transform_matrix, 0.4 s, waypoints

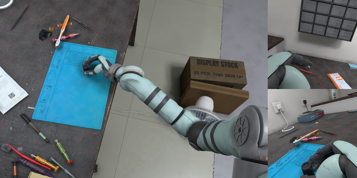R 522 -499 789, 82 25 -51, 29 -96 0, 16, tips 13 24 104, 18 52 105, 4 53 105. L 514 57 1032, 37 -74 -56, -91 -42 -3, 81, tips 13 10 103, 18 -89 104, 3 -89 105. Camera 309 -54 1591, 2 -45 -89, -98 -20 8
right matrix: 0.490 0.294 0.821 0.522 0.151 -0.956 0.252 -0.499 0.859 0.000 -0.513 0.789; gripper: 0.016; thumb: 0.013 0.024 0.104; index: 0.018 0.052 0.105; middle: 0.004 0.053 0.105
left matrix: 0.213 -0.906 0.366 0.514 -0.517 -0.422 -0.744 0.057 0.829 -0.031 -0.558 1.032; gripper: 0.081; thumb: 0.013 0.010 0.103; index: 0.018 -0.089 0.104; middle: 0.003 -0.089 0.105

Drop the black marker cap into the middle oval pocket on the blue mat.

right matrix: 0.495 0.311 0.812 0.544 0.157 -0.951 0.268 -0.490 0.855 -0.006 -0.519 0.819; gripper: 0.001; thumb: 0.013 0.030 0.102; index: 0.018 0.048 0.104; middle: 0.004 0.051 0.104
left matrix: 0.212 -0.906 0.367 0.513 -0.517 -0.422 -0.745 0.057 0.829 -0.032 -0.558 1.032
